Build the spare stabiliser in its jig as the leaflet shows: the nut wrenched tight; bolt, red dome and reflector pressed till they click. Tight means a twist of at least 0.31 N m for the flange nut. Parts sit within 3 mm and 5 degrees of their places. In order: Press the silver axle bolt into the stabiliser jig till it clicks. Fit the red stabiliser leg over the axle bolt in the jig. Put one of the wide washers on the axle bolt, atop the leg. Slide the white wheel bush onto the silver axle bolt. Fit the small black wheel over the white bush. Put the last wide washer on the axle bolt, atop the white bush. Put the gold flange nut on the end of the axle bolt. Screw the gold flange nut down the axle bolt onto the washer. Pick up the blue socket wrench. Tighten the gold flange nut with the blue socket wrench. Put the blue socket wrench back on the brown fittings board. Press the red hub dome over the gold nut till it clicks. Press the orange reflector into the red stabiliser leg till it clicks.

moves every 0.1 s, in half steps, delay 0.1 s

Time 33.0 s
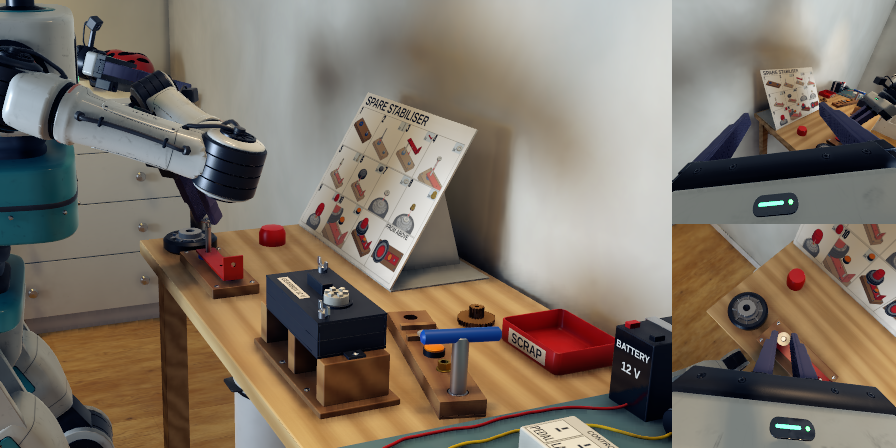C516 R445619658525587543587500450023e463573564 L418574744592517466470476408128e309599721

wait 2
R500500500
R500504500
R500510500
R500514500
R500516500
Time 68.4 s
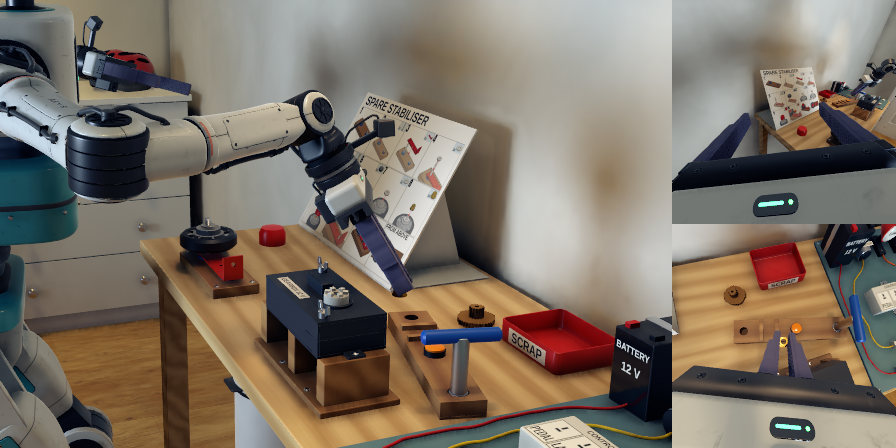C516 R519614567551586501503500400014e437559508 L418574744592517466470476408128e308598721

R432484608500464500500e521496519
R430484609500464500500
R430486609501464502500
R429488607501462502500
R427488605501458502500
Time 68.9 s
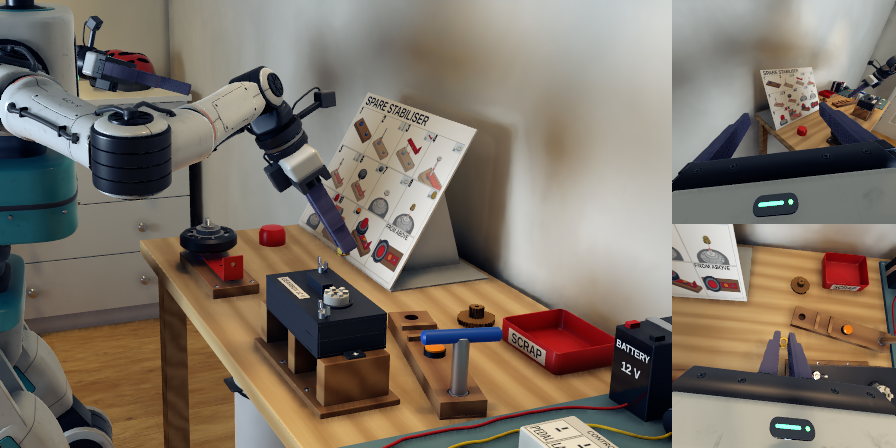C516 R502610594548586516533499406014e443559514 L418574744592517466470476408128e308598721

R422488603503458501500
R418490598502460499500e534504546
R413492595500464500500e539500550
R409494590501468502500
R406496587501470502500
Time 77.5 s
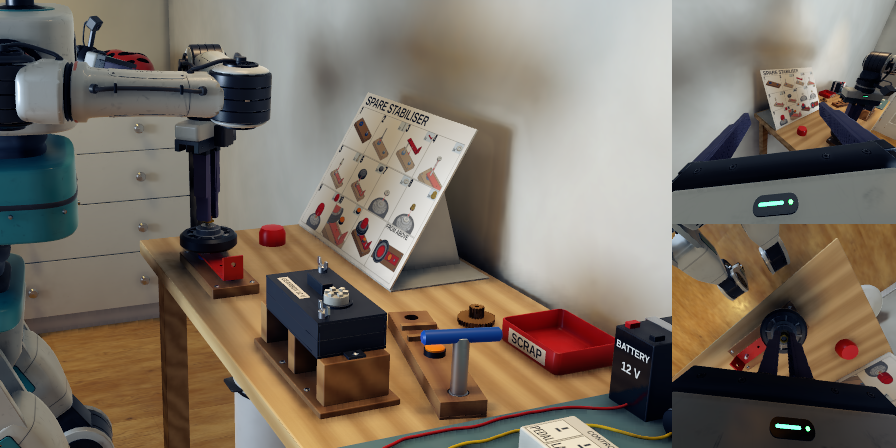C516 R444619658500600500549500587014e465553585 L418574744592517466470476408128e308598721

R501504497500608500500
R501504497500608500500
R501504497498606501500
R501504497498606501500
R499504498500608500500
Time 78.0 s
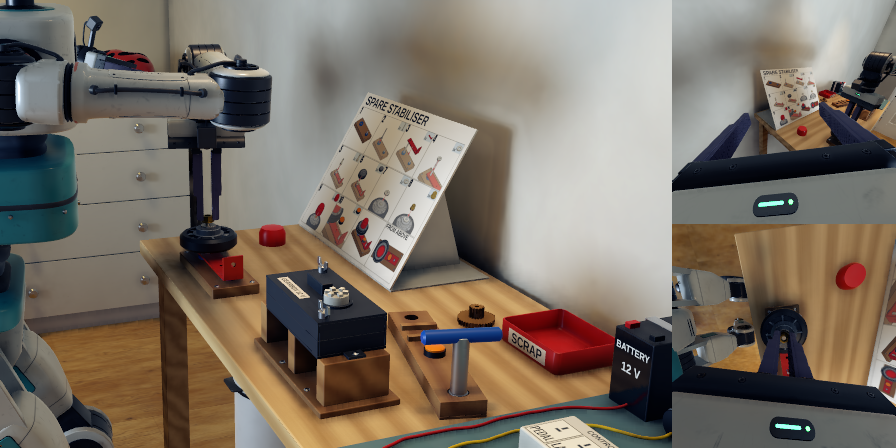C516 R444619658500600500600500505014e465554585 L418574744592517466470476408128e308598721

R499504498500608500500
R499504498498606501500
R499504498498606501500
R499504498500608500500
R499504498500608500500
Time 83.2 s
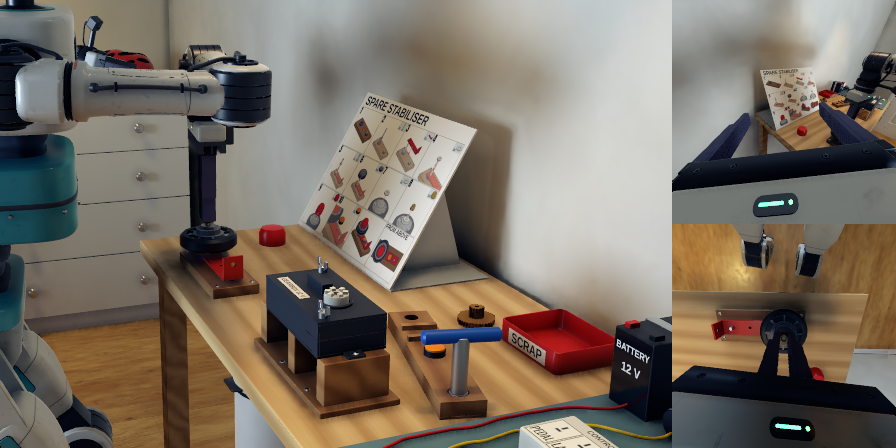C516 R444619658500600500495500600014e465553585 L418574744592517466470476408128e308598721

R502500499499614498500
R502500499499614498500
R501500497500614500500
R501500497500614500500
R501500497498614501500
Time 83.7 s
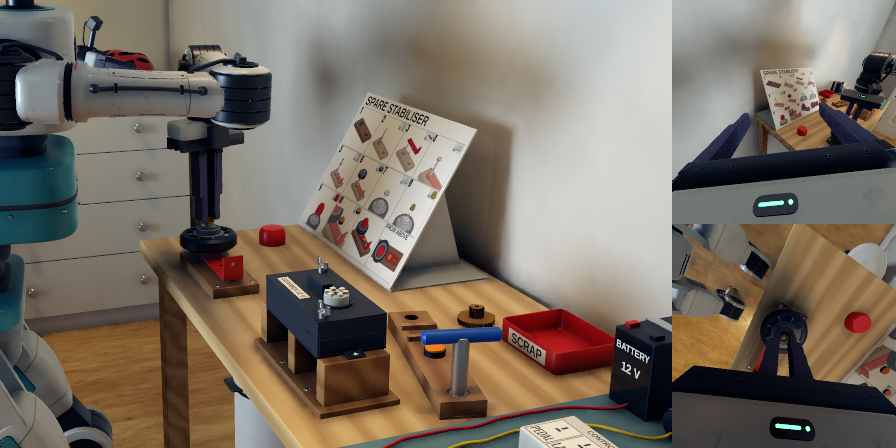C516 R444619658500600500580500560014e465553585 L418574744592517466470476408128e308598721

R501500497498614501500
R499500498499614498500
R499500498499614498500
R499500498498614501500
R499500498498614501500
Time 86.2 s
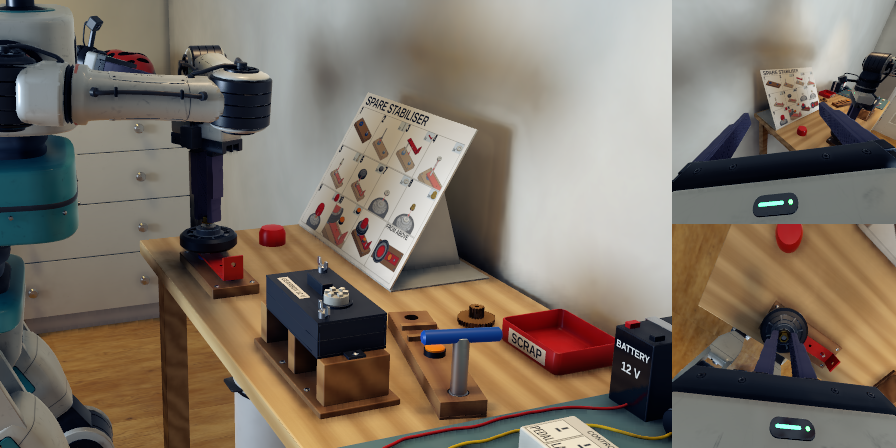C516 R444619657500600500588500453021e465555585 L418574744592517466470476408128e308598721

R500500500500386500500
R500500500500386500500
R500500500500386500500
R500498500500388500500
R500498500500388500500
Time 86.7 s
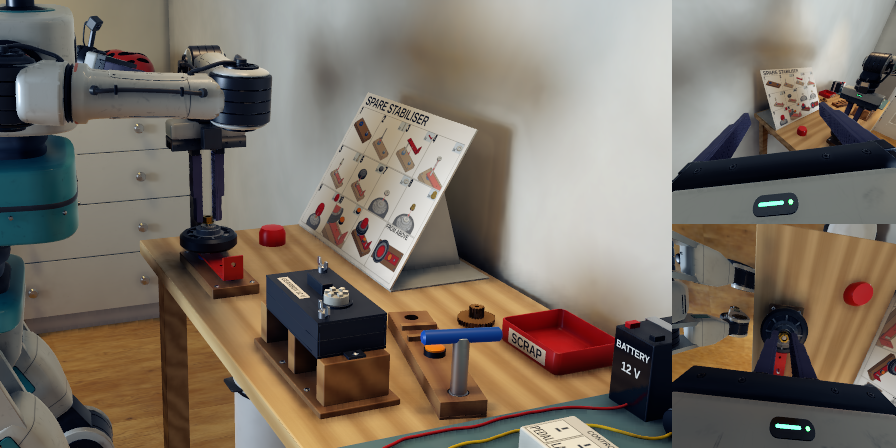C516 R444619657500600500588500547021e465554585 L418574744592517466470476408128e308598721

R500500500500386500500
R500502500500386500500
R500500500498386501500
R500500500498386501500
R500500500500386500500
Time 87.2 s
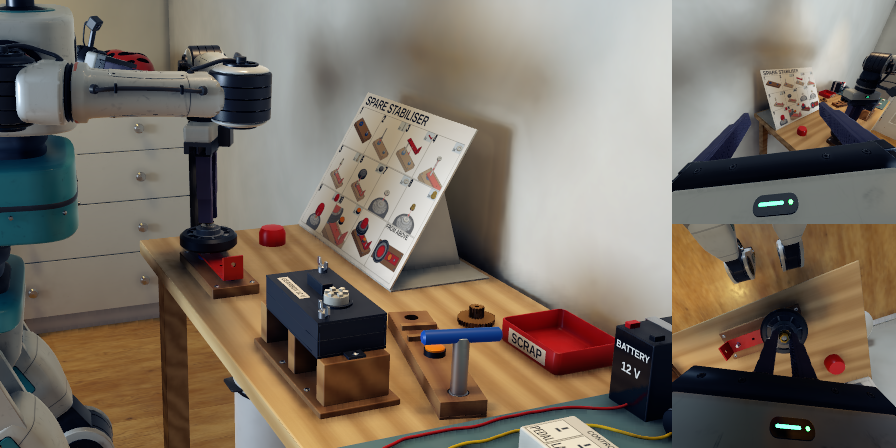C516 R444619657500600500499500600021e465553585 L418574744592517466470476408128e308598721

R500500500500386500500
R500500500500386500500
R500500500500386500500
R500500500500396500490
R500500500500436500500
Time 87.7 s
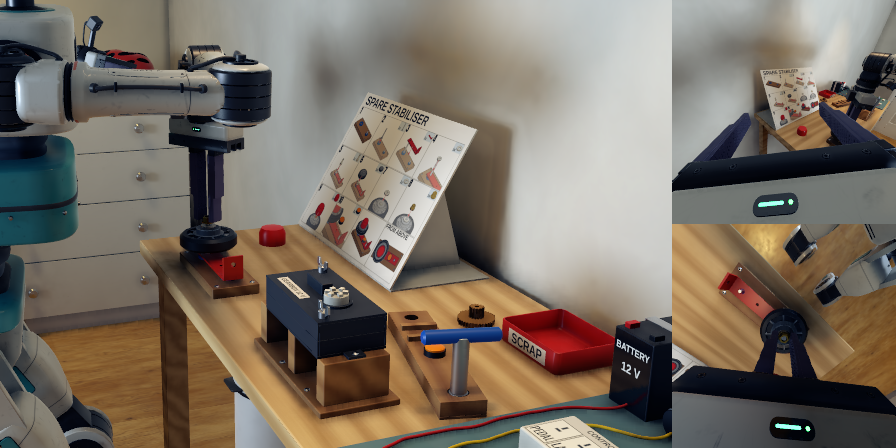C516 R444619657500600500411500545021e465552585 L418574744592517466470476408128e308598721

R500500500500478500500
hold
R500500500500500500500
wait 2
R500500500500548500500
R500500500500596500500
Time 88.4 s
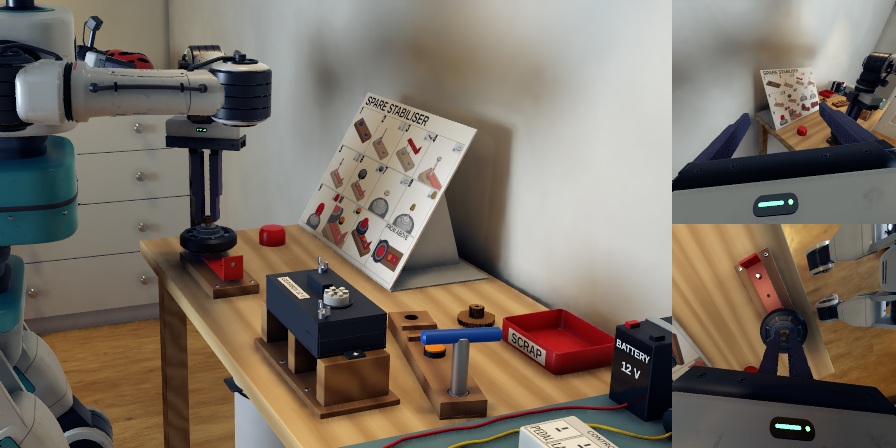C516 R444619657500600500402500518014e465552585 L418574744592517466470476408128e308598721

R500500500500612500500
R500500500500614500500
R500500500500614500500
R502500499500614500500
R502500499500614500500
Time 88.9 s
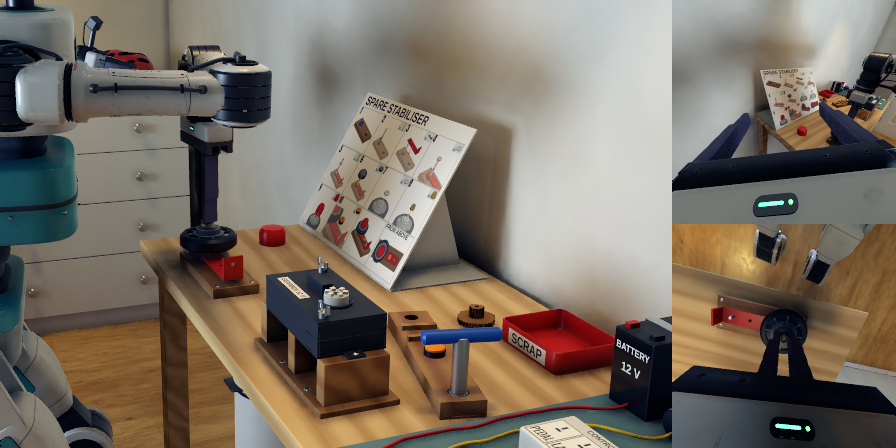C516 R444619657500600500473500596014e465553585 L418574744592517466470476408128e308598721

R502500499500614500500
R502500499500614500500
R502500499500614500500
R501500497500614500500
R501500497500614500500
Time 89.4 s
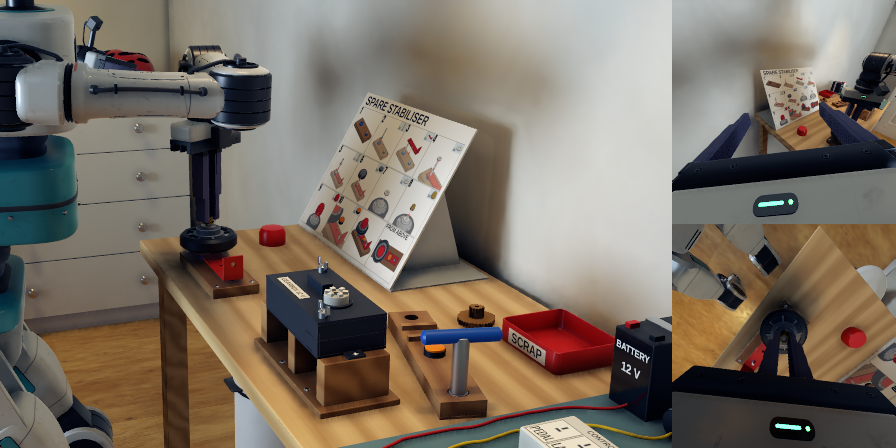C516 R444619658500600500565500576014e465554585 L418574744592517466470476408128e308598721

R501500497498614501500
R501500497498614501500
R501500497497614499500
R499500498499614498500
R499500498500614500500
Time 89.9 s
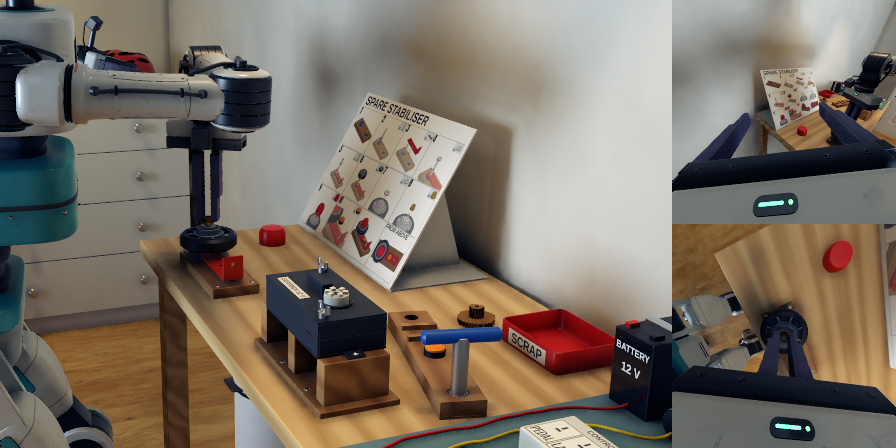C516 R444619658500600500594500466014e465554585 L418574744592517466470476408128e308598721

R499500498500612500500
R499500498498612501500
R499500498498614501500
R499500498500614500500
R499500498500614500500
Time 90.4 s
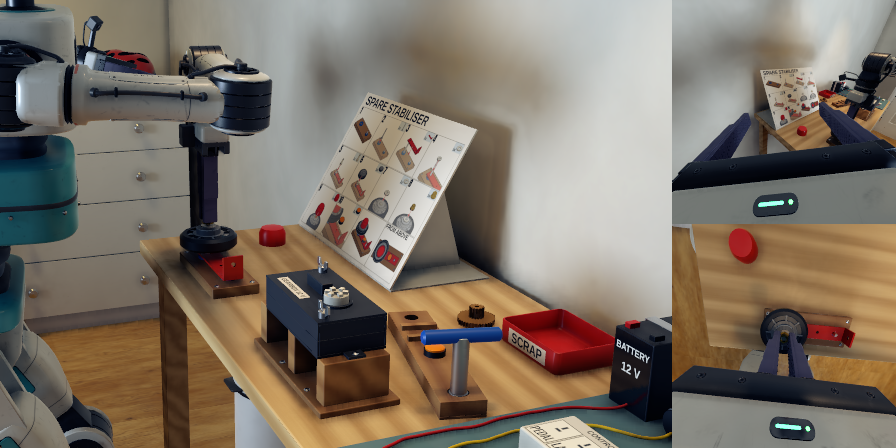C516 R445620658500600500524500403014e465555585 L418574744592517466470476408128e308598721

R497500499500614500500
R497500499498606501510
R498500501498564501507
R500500500500522500500
R500500500
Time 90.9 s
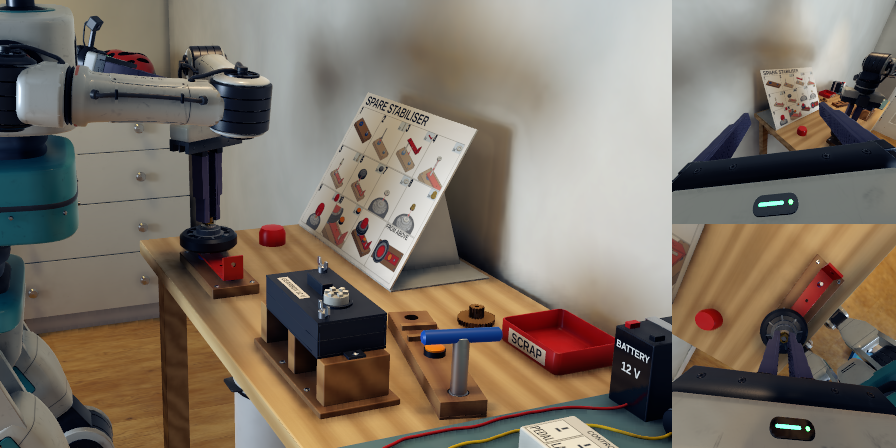C516 R444620657500600500437500423023e465556586 L418574744592517466470476408128e308598721

R500500500500492500500
R500500500500450500500
R500500500500408500500
R500500500500390500500
R500500500500386500500
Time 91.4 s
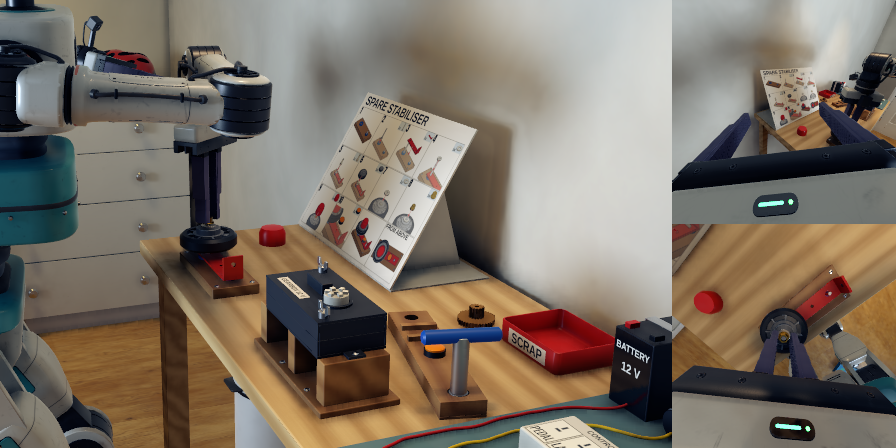C516 R444620657500600500477500403021e465556585 L418574744592517466470476408128e308598721

R500500500500386500500
R500500500500388500500
R500500500500388500500
R500500500500386500500
R500500500500386500500
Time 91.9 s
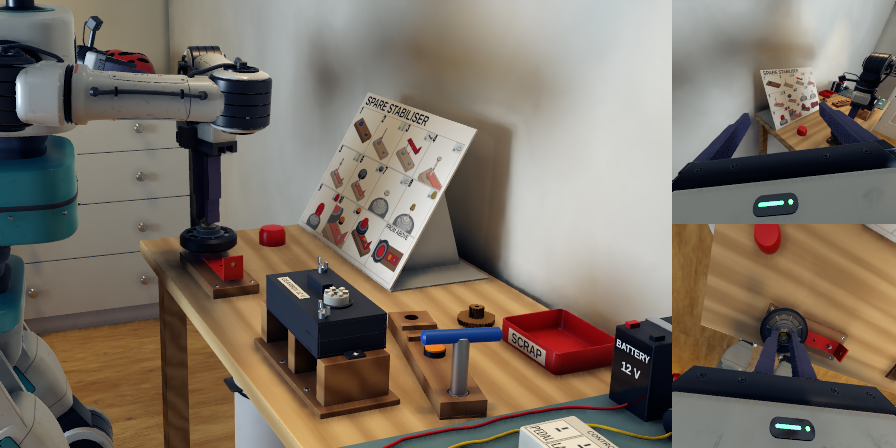C516 R444620657500600500576500435021e465554585 L418574744592517466470476408128e308598721

R500500500500386500500
R500500500500386500500
R502500499500386500500
R502500499500386500500
R500500500500386500500
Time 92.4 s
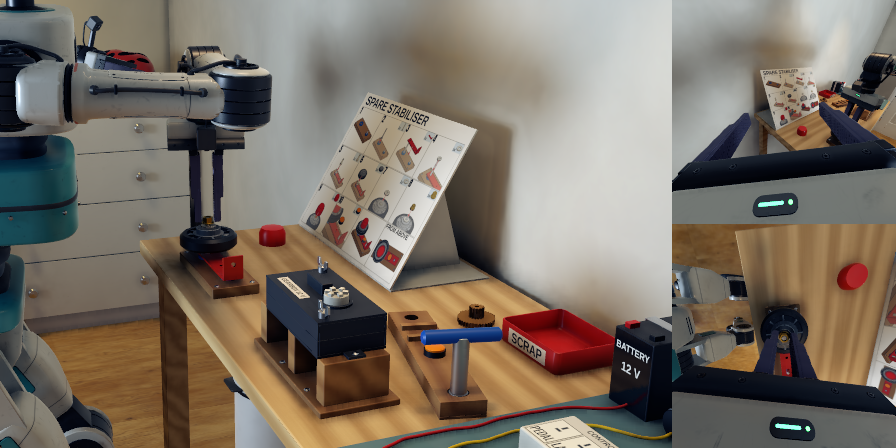C516 R445620657500600500593499537021e465553585 L418574744592517466470476408128e308598721

R498498501498386501500
R500498500498386501500
R500500500500388500500
R500502500501388502500
R500500500500386500500
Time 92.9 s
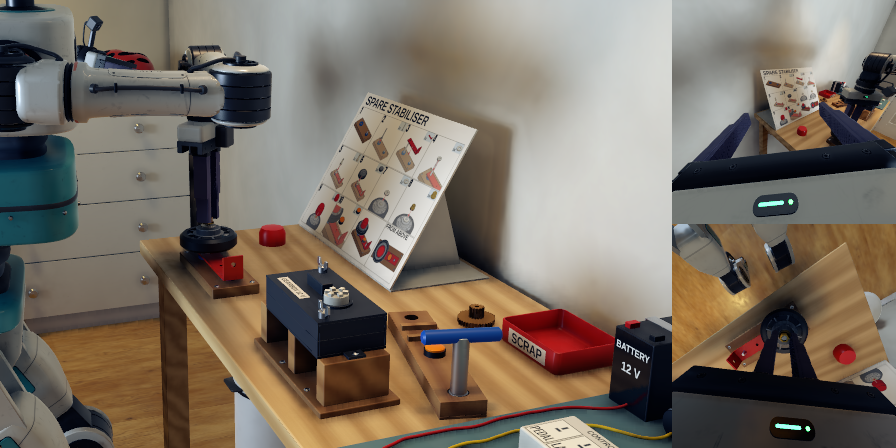C516 R444620657500600500510500599021e465553585 L418574744592517466470476408128e308598721

R500500500500386500500
R500500500500386500500
R500500500500386500500
R500500500500386500500
R500500500500394500490
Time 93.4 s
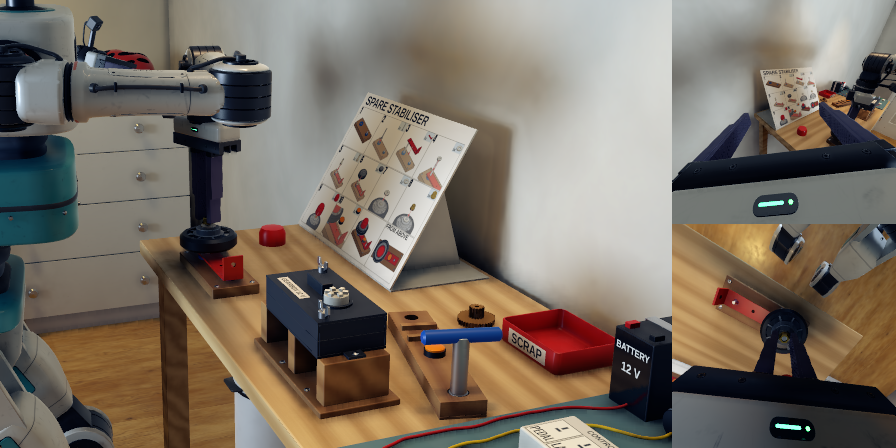C516 R444620657500600500423500563021e465552585 L418574744592517466470476408128e308598721

R501500502500436500500
R500500500500478500500
R500500500
hold
hold
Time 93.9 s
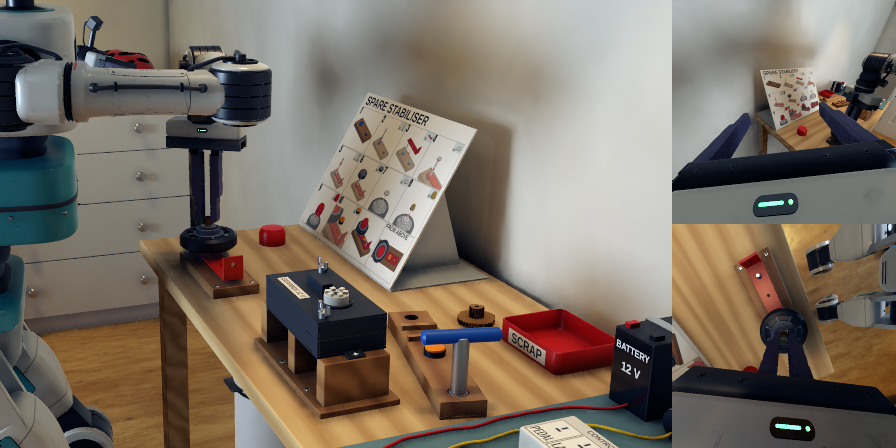C516 R444620657500600500402500517015e465552585 L418574744592517466470476408128e308598721

R500500500500550500500
R500500500500598500500
R500500500500612500500
R500500500500612500500
R500500500500614500500
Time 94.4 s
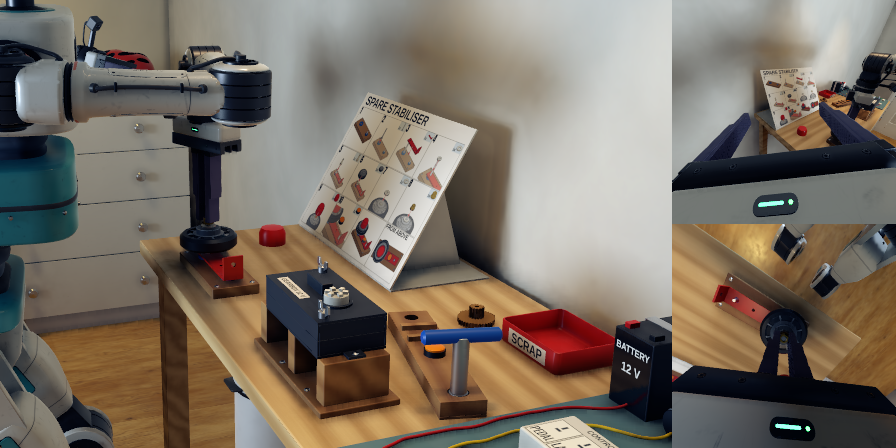C516 R444620657500600500444500583014e465553585 L418574744592517466470476408128e308598721

R500500500500614500500
R502500499500614500500
R502500499500614500500
R502500499500614500500
R502500499500614500500
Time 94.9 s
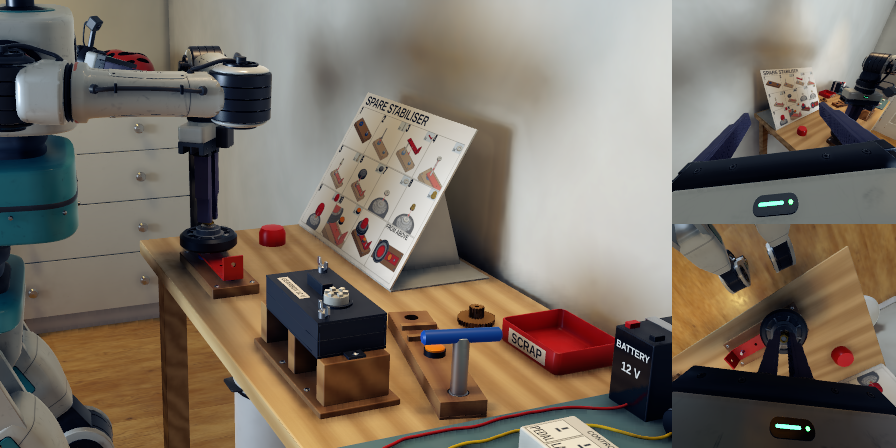C516 R444620658500600500538500593014e465553585 L418574744592517466470476408128e308598721

R501500497500614500500
R501500497498614501500
R501500497498614501500
R499500498500614500500
R499500498500614500500
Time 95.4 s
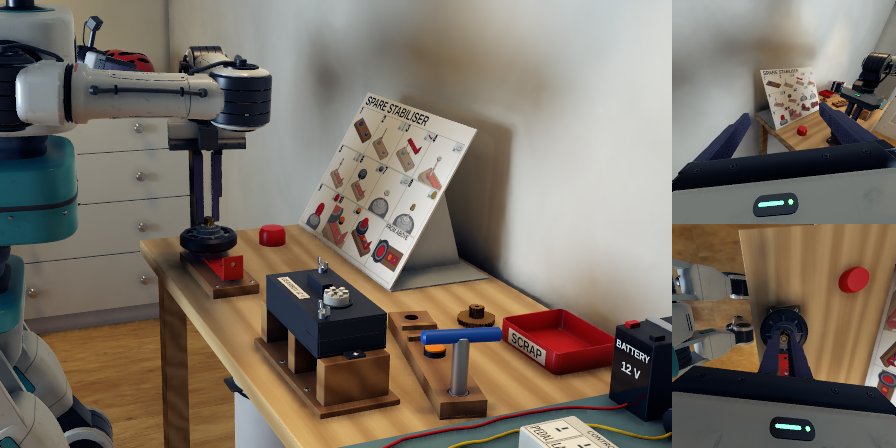C516 R444620658500600501600500498014e465554585 L418574744592517466470476408128e308598721

R499500498498612501500
R499500498498612501500
R499500498500614500500
R499500498500614500500
R499500498498614501500
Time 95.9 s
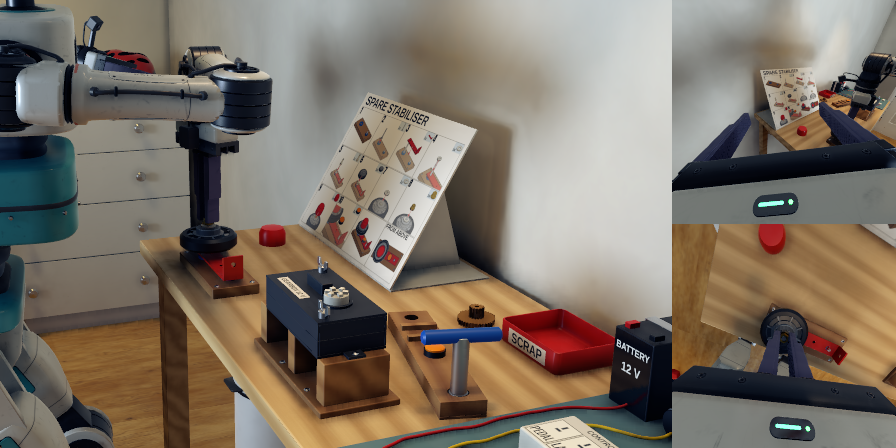C516 R445620658500600501545501411014e465555585 L418574744592517466470476408128e308598721

R499500498498614501500e499510503
R499500498500614500500
R499500498500614500500
R500500500498606501507
R500500500498566501500
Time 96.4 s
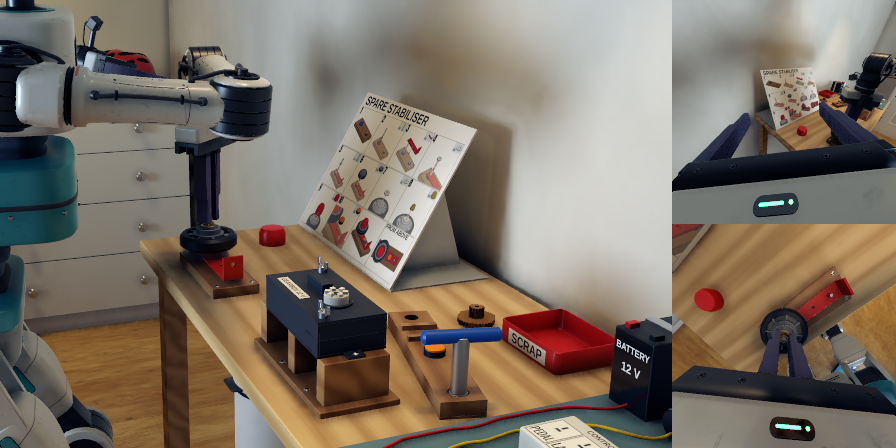C516 R445620657500600500443500418014e465557585 L418574744592517466470476408128e308598721

hold
hold
R500500500500492500500
R500500500500452500500
R500500500500408500500
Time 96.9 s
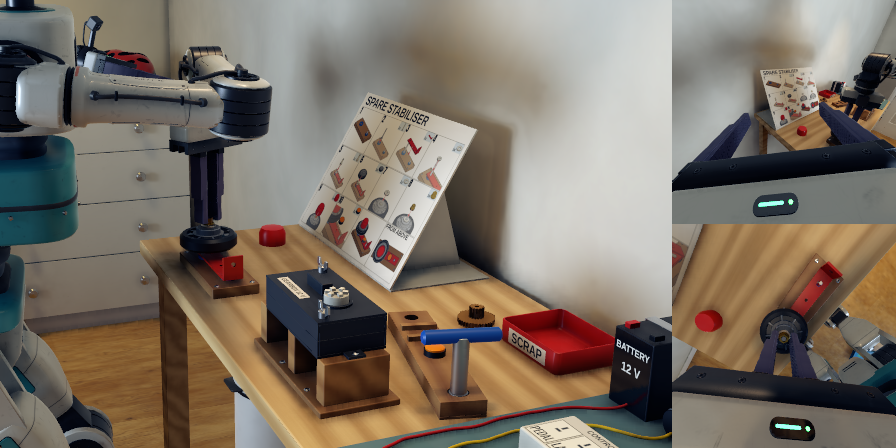C516 R445620657500600500441500419021e465557585 L418574744592517466470476408128e308598721

R500500500500390500500
R500500500500386500500
R500500500500386500500
R500500500500386500500
R500500500500386500500
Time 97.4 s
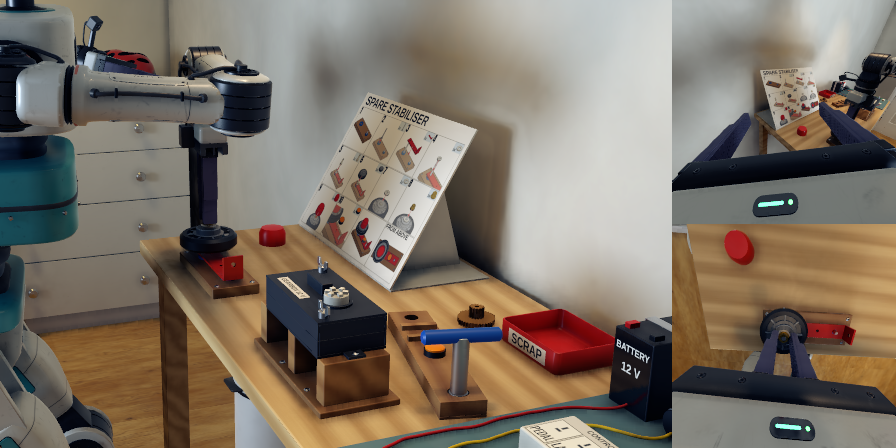C516 R445620657500600500551500414021e465555585 L418574744592517466470476408128e308598721

R498500501501386502500
R498500501501386502500
R502500499500388500500
R502500499500388500500
R500500500500386500500
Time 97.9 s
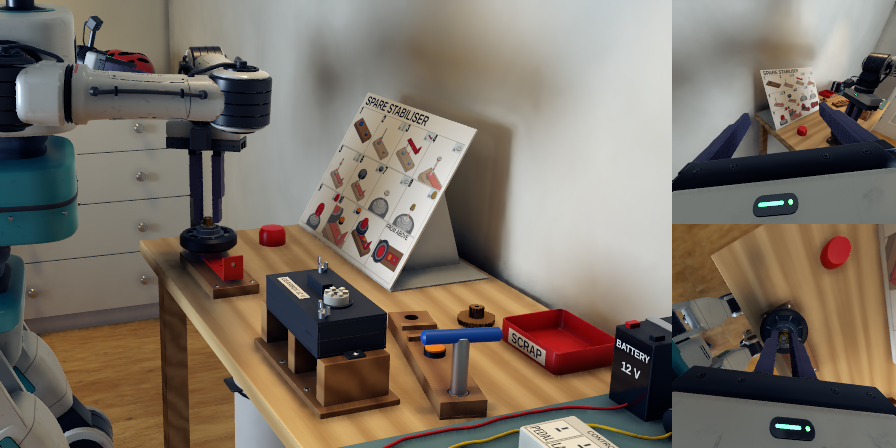C516 R445620657500600500600500505021e465554585 L418574744592517466470476408128e308598721

R500500500500386500500
R500500500500386500500
R500500500500386500500
R500500500500386500500
R500500500501386502500
